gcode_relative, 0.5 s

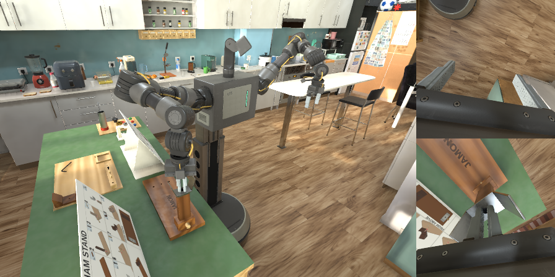R 397 -542 1081, 1 0 -100, 56 83 1, 9. L 344 454 1190, 0 0 -100, 0 100 0, 110. Base. Camera 945 -859 1638, -68 55 -48, 62 78 1

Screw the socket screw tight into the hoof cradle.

T1 G91 G1 X0.0 Y0.0 Z0.0 A0.0 B0.1 C-0.2 S20.4
